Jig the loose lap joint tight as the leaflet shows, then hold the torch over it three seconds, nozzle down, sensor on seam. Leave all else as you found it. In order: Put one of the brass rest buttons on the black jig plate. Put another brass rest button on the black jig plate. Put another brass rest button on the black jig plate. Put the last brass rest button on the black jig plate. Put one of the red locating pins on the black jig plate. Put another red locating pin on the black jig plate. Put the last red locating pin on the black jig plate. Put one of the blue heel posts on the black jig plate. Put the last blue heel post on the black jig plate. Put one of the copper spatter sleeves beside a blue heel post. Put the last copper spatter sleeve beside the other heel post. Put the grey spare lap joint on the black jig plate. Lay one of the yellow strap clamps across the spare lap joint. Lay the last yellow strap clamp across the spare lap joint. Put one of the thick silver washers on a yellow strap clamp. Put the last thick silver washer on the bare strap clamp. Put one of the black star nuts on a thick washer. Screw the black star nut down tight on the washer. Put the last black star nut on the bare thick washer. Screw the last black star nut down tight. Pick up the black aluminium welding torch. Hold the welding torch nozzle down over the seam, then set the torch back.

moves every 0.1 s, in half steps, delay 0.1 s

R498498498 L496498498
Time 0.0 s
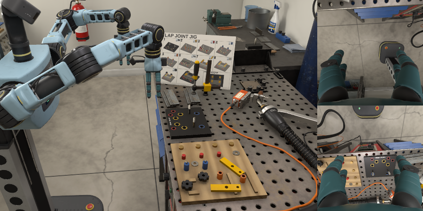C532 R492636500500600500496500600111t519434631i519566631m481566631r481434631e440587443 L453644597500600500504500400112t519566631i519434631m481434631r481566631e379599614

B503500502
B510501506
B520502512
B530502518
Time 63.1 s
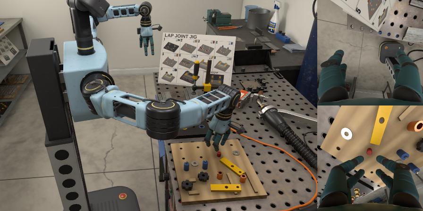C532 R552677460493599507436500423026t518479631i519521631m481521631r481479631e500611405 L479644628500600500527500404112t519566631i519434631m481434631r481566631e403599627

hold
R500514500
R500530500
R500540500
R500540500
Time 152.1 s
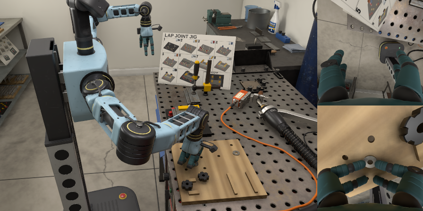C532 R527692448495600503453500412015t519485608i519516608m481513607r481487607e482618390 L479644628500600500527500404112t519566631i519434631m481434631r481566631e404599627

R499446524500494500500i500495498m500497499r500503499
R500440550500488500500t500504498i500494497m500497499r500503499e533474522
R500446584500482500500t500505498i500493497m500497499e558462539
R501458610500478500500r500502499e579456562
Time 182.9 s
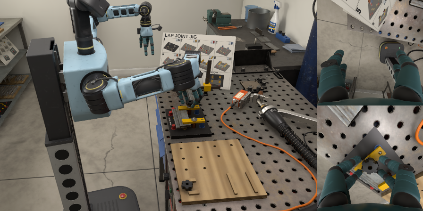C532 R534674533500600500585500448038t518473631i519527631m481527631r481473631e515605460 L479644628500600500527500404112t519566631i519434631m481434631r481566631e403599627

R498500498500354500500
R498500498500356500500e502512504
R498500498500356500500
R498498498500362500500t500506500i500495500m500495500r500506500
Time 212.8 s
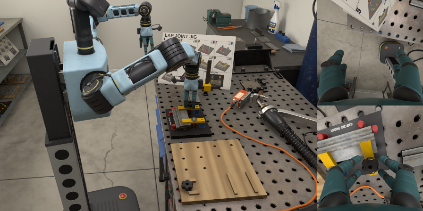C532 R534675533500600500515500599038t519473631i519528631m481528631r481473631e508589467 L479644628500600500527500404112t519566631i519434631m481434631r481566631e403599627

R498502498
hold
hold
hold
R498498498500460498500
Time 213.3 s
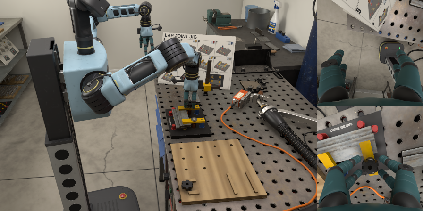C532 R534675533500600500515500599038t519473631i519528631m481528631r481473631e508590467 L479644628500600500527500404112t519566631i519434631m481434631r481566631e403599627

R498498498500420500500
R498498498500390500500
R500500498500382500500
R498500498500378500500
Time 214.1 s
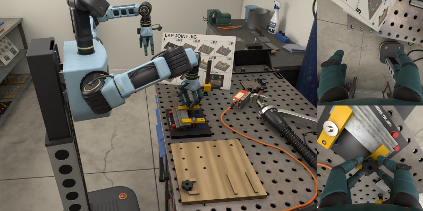C532 R534675533500600500420500560023t519481631i519520631m481521631r481480631e511595464 L479644628500600500527500404112t519566631i519434631m481434631r481566631e403599627

R498498498500488500500t500506498i500488496m500489497r500511496
Rt500516492i500473486m500476488r500526487
Rt500519490i500470483m500472485r500530484
Rt499517492m500474486r500528485
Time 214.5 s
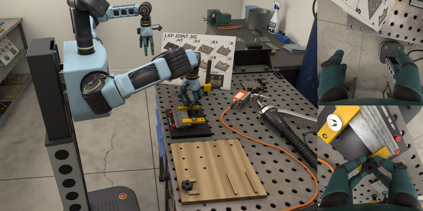C532 R534676533500600500415500553013t519486630i519515630m481515630r481485630e511596464 L479644628500600500527500404112t519566631i519434631m481434631r481566631e403599627

Ri500472485
hold
hold
R500494498
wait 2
R500494498500522500500t499519490i500467480m500470482r500532480e494490506
R500494498500540500500t499522488i500464476m500466478r500535476
R498494498500538500500t499523487i500463474m500465476r500536475
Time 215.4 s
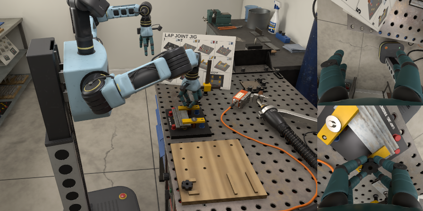C532 R534676533500600500418500558012t519486629i519514630m481515630r481486630e511595464 L479644628500600500527500404112t519566631i519434631m481434631r481566631e403599627

Ri500464475r500535476
Ri500464476m500464476
hold
hold
R500494498500522498500
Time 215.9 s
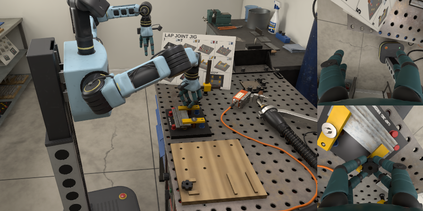C532 R534676533499600500425500566011t519486629i519513630m481515630r481487630e510594465 L479644628500600500527500404112t519566631i519434631m481434631r481566631e403599627

R500494498500534498500
R500494498500540500500
R500494498500538500500
Rt500525486i500466477r500533477
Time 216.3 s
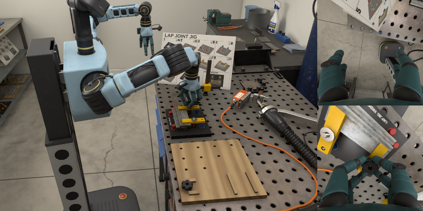C532 R533676533500600500433500574011t519485630i519512630m481515630r481488629e510593465 L479644628500600500527500404112t519566631i519434631m481434631r481566631e403599627

R500494498502520500500
hold
hold
Rt498521489i500466476r500535476
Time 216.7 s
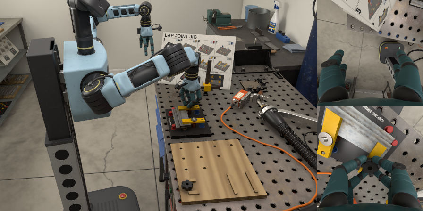C532 R533676533500600500439499579007t521488628i519512629m481515630r481487630e510593465 L479644628500600500527500404112t519566631i519434631m481434631r481566631e403599627

hold
Rt498516491i500469479m500467479r500532479
Rt499505498i500485492m500482492r500516492
R500494496498512500500t497490503i500506500m500502500r500495500
Rt497484503i500514501m500510501r500487501
Rt497484503i500515501m500511501r500487501
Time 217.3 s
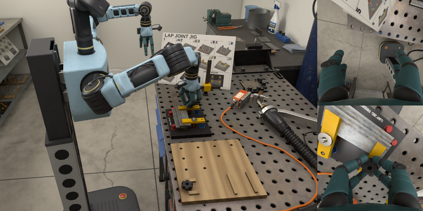C532 R533675533500600501440499580009t521488628i519513630m481517630r481485630e510593465 L479644628500600500527500404112t519566631i519434631m481434631r481566631e403599627

Rt498487502i500513501m500510501r500489501
Rt499496501i500506501m500504501r500496501
Rt500501500i500500501r500500501
R498484496500500500500i500498500m500499500r500502500
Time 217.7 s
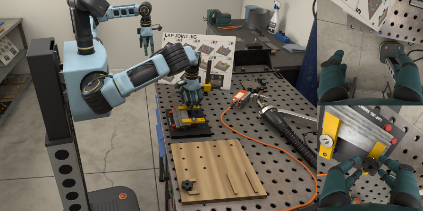C532 R534675533500600500443500582040t518471632i519528631m481527631r481472631e510593465 L480644628500600500527500404112t519566631i519434631m481434631r481566631e403599627

R498460492500498500500
R495442476500494500500t500501500
R492436452500486500500
R490450419500480500500t500499500i500501500m500501500r500499500
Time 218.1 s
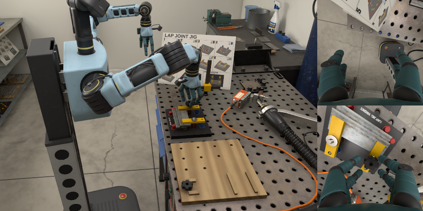C532 R534670532500600500442500581036t518473631i519526631m481526631r481474631e509590463 L479644628500600500527500404112t519566631i519434631m481434631r481566631e403599627

R487470389500474500500
R486488369500468500500
R484502359500464500500
R482508357500462502500
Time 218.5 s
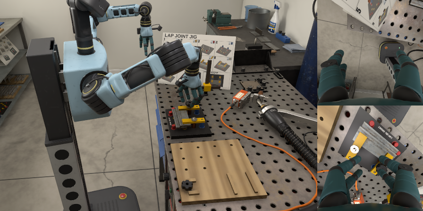C532 R532664516501600500431500573038t518473631i519527631m481527631r481473631e508585446 L479644628500600500527500404112t519566631i519434631m481434631r481566631e403599627

R480512357498460502500e474530365
R480514359498458502500e468552360
R482514357498458502500e460570362
R482514357498458502500e446582363
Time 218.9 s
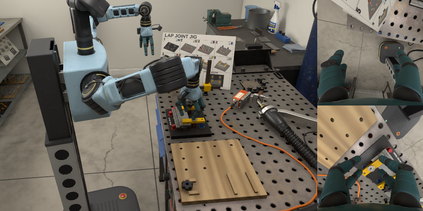C532 R529665492500600501416500555038t518473631i519527631m481527631r481473631e504589422 L479644628500600499527500404112t519566631i519434631m481434631r481566631e403599627

R482514357498456500500e432584375
R480516357498456500500e419588388
R482516357496458500500e407590398
R482514357496460500500e398586415
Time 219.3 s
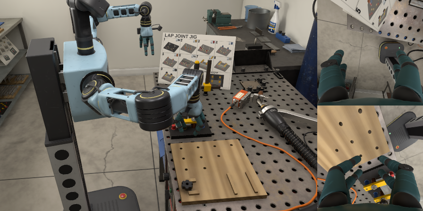C532 R527667468500600502405500532038t518473631i519527631m481527631r481473631e492603399 L479644628500600500527500404112t519566631i519434631m481434631r481566631e403599627

R483514355496460500500
R482514357496460500500
R480514357496462502500
R482516363496466502500
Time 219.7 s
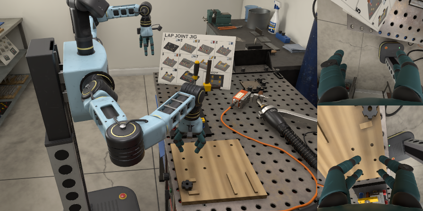C532 R525670444501600502400501509038t518473631i519527631m481527631r481473631e474618385 L479644628500600500527500404112t519566631i519434631m481434631r481566631e403599627

R482518371496470502500
R485524391498476500500
R488530421498482500500
R492530452
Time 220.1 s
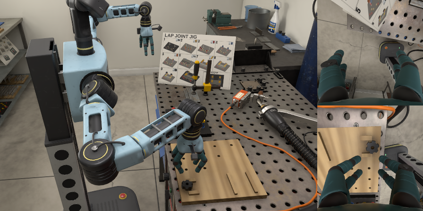C532 R522673422500600501400500491038t518473631i519527631m481527631r481473631e458628382 L479644628500600500527500404112t519566631i519434631m481434631r481566631e404599627

hold
hold
hold
hold
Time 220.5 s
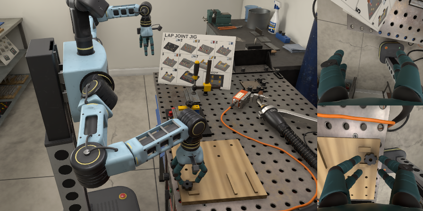C532 R522676416500600501401500486038t518473631i519527631m481527631r481473631e454630382 L479644628500600500527500404112t519566631i519434631m481434631r481566631e404599627

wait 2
R498502500
hold
R498502502
hold
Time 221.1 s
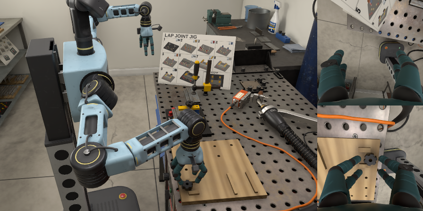C532 R522677416500600500401500486038t518473631i519527631m481527631r481473631e454630382 L479644628500600500527500404112t519566631i519434631m481434631r481566631e404599627

R498500500
hold
hold
R496514500
R494528500
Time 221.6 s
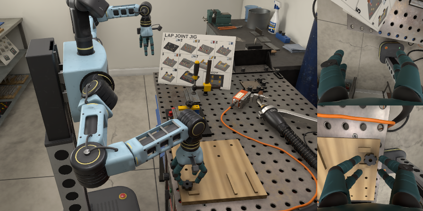C532 R522677416500600500401500486038t518473631i519527631m481527631r481473631e454630382 L479644628500600500527500404112t519566631i519434631m481434631r481566631e404599627

R494538500
R496538498498500500500
R498530498
R498522500t500507500i500494500m500493500r500506500
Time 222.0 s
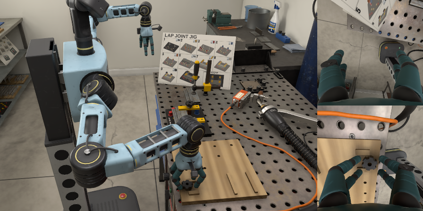C532 R521683416500600500401500486038t518473631i519527631m481527631r481473631e453630382 L479644628500600500527500404112t519566631i519434631m481434631r481566631e404599627

R498512500t500513500i500488500m500487500r500512500
Rt500513500i500488500m500487500r500512500
Rt500503499i500496499m500495499r500504499
Rt500506497i500490496m500489495r500511496
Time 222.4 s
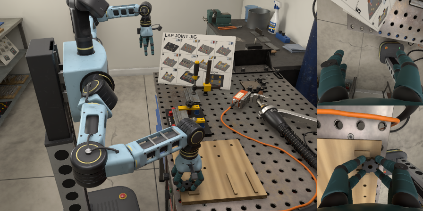C532 R521685416500600499401500486017t519484632i519517631m481517632r481482632e453630382 L479644628500600500527500404112t519566631i519434631m481434631r481566631e404599627

Rt500512494i500483492m500481491r500519492
R498498500t500514494i500480491m500479490r500521490
R500484502i500482492r500519491
R500470510500494500500i500483493r500518492
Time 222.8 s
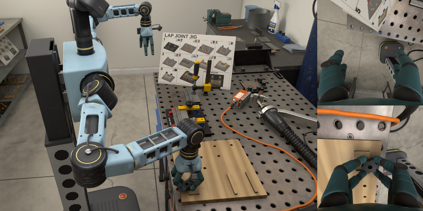C532 R521685416500600500401500486013t519486630i519515629m481515630r481486630e453630382 L479644628500600500527500404112t519566631i519434631m481434631r481566631e404599627

R505462532500470500500
R507462558500438500500
R514468587500404500500
R517474605502378500500
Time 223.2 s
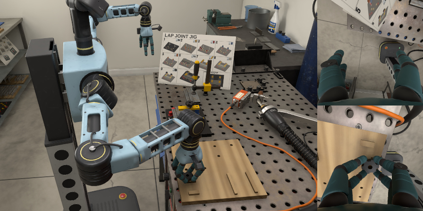C532 R522679423500600499406500465012t519486629i519514629m481515630r481486630e456628382 L479644628500600500527500404112t519566631i519434631m481434631r481566631e404599627

R517480611502364500500
R515482611502358502500
R515482607502356500500
R513484603502356500500e588448544
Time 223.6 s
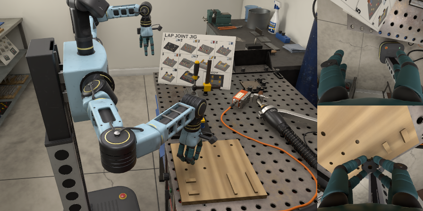C532 R525676441500600499459499409012t519486629i519514629m481515630r481486629e472620385 L479644628500600500527500404112t519566631i519434631m481434631r481566631e404599627

R515484601502354500500e584446548
R516484599502354500500e580446554
R516484597502354500500e577452564
R516484597502356500500
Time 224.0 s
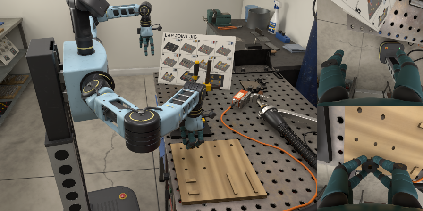C532 R528674459500600499543499410011t519486629i519513629m481515630r481487629e487611393 L479644628500600500527500404112t519566631i519434631m481434631r481566631e403599627

R516484599502356500500
R514484599502356500500
R515482603504354500500e560478581
R517482605504354500500i501485493m501480491r501515493e556478589
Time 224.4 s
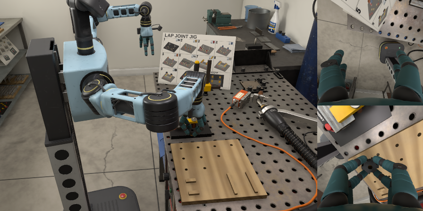C532 R531671476500600499596500473011t519486629i519513629m481515630r481487629e499605405 L479644628500600500527500404112t519566631i519434631m481434631r481566631e403599627

R517482611502356500500
R517484613502360500500
R517488607502376500500
R514496593502398500500
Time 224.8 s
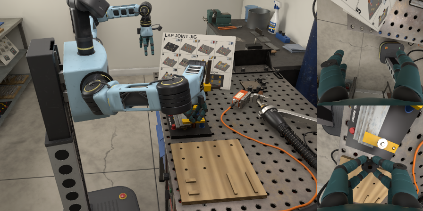C532 R534668495500600499585501553010t519486629i519512629m481514630r481488629e508602421 L479644628500600500527500404112t519566631i519434631m481434631r481566631e403599627

R509512562502432500500
R504524534502462500500
R501522514502484498500i501486494m501481491r501514494
R500512502502494498500
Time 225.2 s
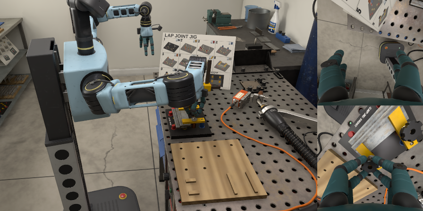C532 R535670505499600499558501582010t520486629i519512629m481514630r481488629e513603433 L479644628500600500527500404112t519566631i519434631m481434631r481566631e403599627

hold
Ri501485493m501481491r501515493
R500498498i501485493m501481491r501516493
Ri501484493m501481492r501517493
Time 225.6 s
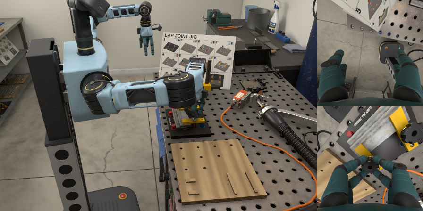C532 R535671506500600500557500583011t520486629i519514629m481514630r481486630e513604433 L479644628500600500527500404112t519566631i519434631m481434631r481566631e403599627

R500498498500490500500i501483492m501481491r501517492e500494504
R504500498502470500500t498511496i501483492m501481491r501518492
R504504498502464500500i501483492m501481491r501518491
R502508498500474500500i502483492m502481491r502518491
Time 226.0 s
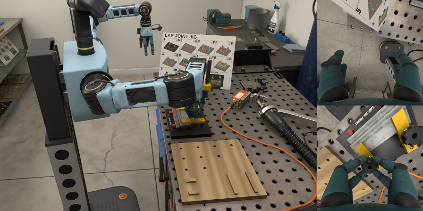C532 R536671506500600500548500587012t519486630i519515629m481514630r481485630e513604433 L479644628500600500527500404112t519566631i519434631m481434631r481566631e403599627

R500510498500488500500i502483492m502481491r502518491
R500508498i502483493m502481492r502518492
R498506498i502483492m502482491r502518492
Ri502483493m502482492r502519492
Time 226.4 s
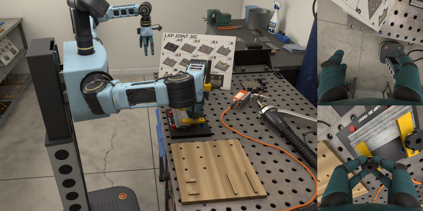C532 R536673506500600500541500591012t519486630i519515630m481514630r481485630e514605434 L479644628500600500527500404112t519566631i519434631m481434631r481566631e403599627

R500502498500524500500i502483493m502482492r502519492
R500502498500568500500i502483493m502482492r502519492
R500502498500608500500i502483493m502482492r502519492
R500502498500630500500i502483493m502482492r502519492e498488502
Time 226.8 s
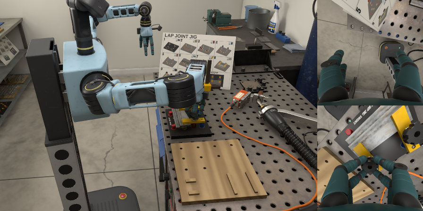C532 R536673506500600500560500580012t519486630i519514630m481514630r481485630e514605434 L479644628500600500527500404112t519566631i519434631m481434631r481566631e403599627

R500502498500638500500i502483493m502482492r502519492
R500502498500640500500i502483493m502482492r502519492
R500502498500640500500i502483493m502482492r502519492
R500502498500640500500i502483493m502482492r502519492e498486506
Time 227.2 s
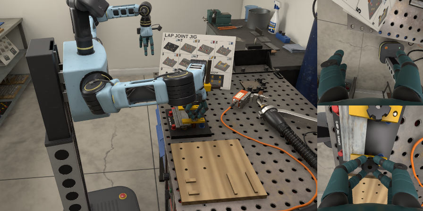C532 R536673506500600500599500513012t519486630i519514629m481514630r481485630e513603434 L479644628500600500527500404112t519566631i519434631m481434631r481566631e403599627

R500502500500640498500i502483493m502482492r502519492
R500502500500640498500i502483492m502482491r502519491
R500502500500640498500i502483492m502482491r502519491
R500502500502640500500i502483492m502482491r502519491e496482506
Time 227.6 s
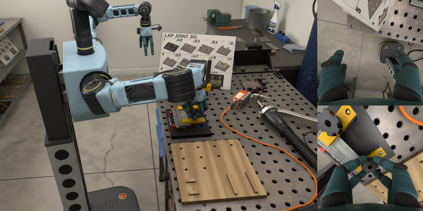C532 R536673506500600500577500436012t519486630i519514629m481514630r481485630e513601435 L479644628500600500527500404112t519566631i519434631m481434631r481566631e403599627

R500502500500642500500i502483493m502482492r502519492
R500502500500642500500i502483493m502482492r502519492
R500502500500640500500i502483492m502481491r502518492
R500502498500640500500i502482492m502481491r502518492
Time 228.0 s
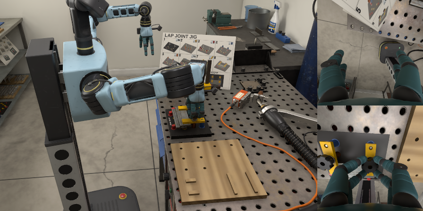C532 R536673506500600500505500400012t519486630i519515630m481514630r481485630e512598436 L479644628500600500527500404112t519566631i519434631m481434631r481566631e404599627

R500502498500640500500i502482492m502481491r502518492e496480510
R500502498500640500500i502482492m502481491r502518492
R500502500500640500500i502482492m502481491r502518492
R500502498500640500500t498510496i502482492m502481491r502518492
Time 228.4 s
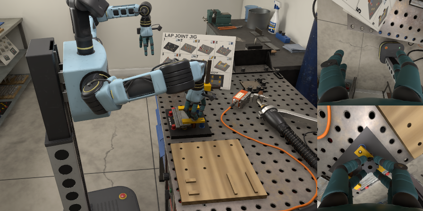C532 R536673506500600500431500428012t519486630i519515630m481514630r481485630e511595437 L479644628500600500527500404112t519566631i519434631m481434631r481566631e403599627

R500502498500640500500i502482492m502481491r502518492
R500502498500642500500i502482492m502481491r502518492e493476518
R500502500500642500500i502482492m502481491r503518492e495486512
R500502500500640500500i503482492m503481491r503518492
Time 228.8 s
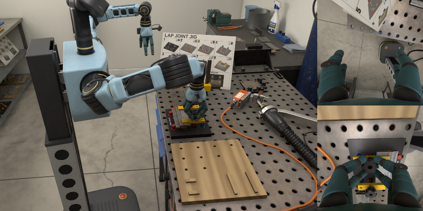C532 R536674506500600500400500502012t519486630i519515630m481514630r481485630e510591438 L479644628500600500527500404112t519566631i519434631m481434631r481566631e403599627

R500502498500640500500i503482492m503481491r503518492e500496508
R500502498500640500500i503482492m503481491r503518492e502504502
R500502498500640500500i503482492m503481491r503518492
R500502498500640500500i503482492m503481491r503518492
